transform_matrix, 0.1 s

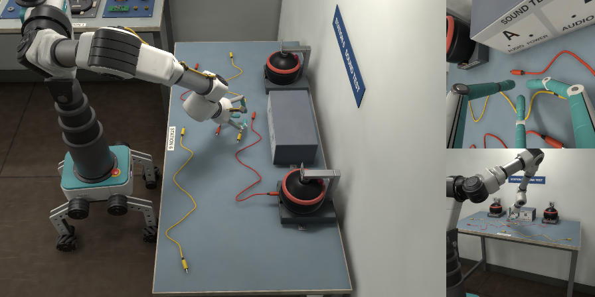R 624 -198 52, 52 48 -71, -53 -47 -71, 21, tips 0 -17 199, 15 8 200, -14 8 200. Base. Camera 443 -1214 1128, 7 63 -77, 99 -11 0
matrix: 0.671 -0.526 0.523 0.624 -0.742 -0.470 0.478 -0.198 -0.006 -0.708 -0.706 0.052; gripper: 0.021; thumb: 0.000 -0.017 0.199; index: 0.015 0.008 0.200; middle: -0.014 0.008 0.200
base: 0.000 0.000 0.000

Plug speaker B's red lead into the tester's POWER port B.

matrix: 0.724 -0.488 0.487 0.646 -0.689 -0.511 0.513 -0.189 -0.001 -0.708 -0.707 0.043; middle: -0.015 0.009 0.200
